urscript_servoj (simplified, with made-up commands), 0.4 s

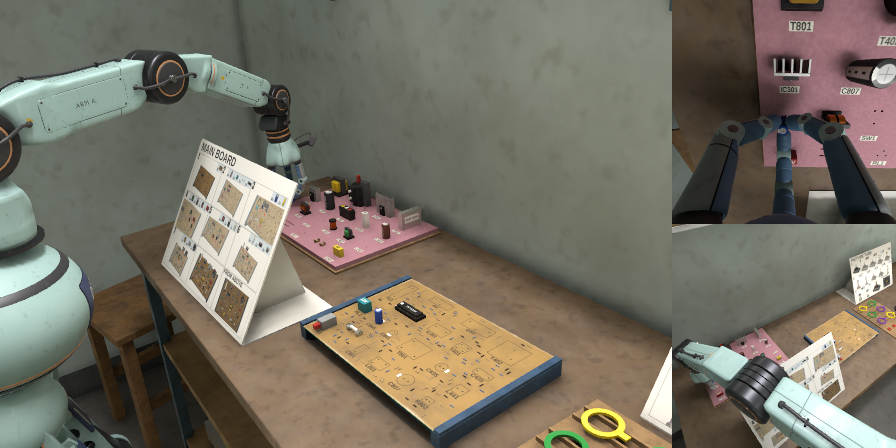R joints -23 75 37 -4 58 143, 657 276 53, 9 1 -100, -47 -88 -5, 8, tips 0 -12 146, 9 5 146, -12 7 146. Torso joints 311. Base. Camera 8 -1124 626, 44 80 -40, 85 -52 -9
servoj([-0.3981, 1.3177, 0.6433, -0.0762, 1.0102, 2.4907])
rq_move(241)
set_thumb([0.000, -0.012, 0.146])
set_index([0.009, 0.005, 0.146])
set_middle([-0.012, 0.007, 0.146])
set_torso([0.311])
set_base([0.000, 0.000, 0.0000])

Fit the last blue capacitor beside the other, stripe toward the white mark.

servoj([-0.3066, 1.1120, 0.9639, -0.0433, 0.8977, 2.2034])
rq_move(255)
set_thumb([0.000, -0.004, 0.142])
set_index([-0.002, -0.001, 0.139])
set_middle([-0.001, 0.001, 0.140])
